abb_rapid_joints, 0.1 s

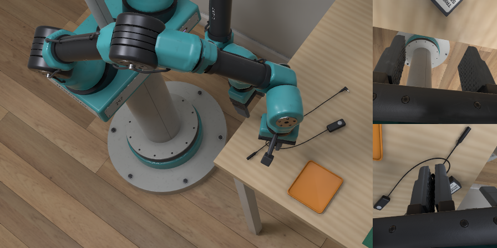R joints -24 54 87 -26 59 -77, 658 -27 115, -10 -12 -99, -86 -48 15, 6. L joints -21 42 132 -74 22 98, 511 50 61, 13 -1 -99, 9 -100 2, 69. Camera 1075 -493 1539, -40 23 -89, 75 64 -17
T_ROB_R: MoveAbsJ [-23.6,54.0,87.4,-26.0,58.7,-76.9], vmax, fine, tool0;
T_ROB_R: g_MoveTo 5.8;
T_ROB_L: MoveAbsJ [-20.6,42.0,131.8,-74.1,21.8,97.6], vmax, fine, tool0;
T_ROB_L: g_MoveTo 69.1;

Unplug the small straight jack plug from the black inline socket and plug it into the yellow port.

T_ROB_R: MoveAbsJ [-23.7,58.2,79.0,-21.9,69.0,-84.9], vmax, fine, tool0;
T_ROB_R: g_MoveTo 0.0;
T_ROB_L: MoveAbsJ [-23.1,43.9,129.2,-72.6,28.0,116.7], vmax, fine, tool0;
T_ROB_L: g_MoveTo 75.2;
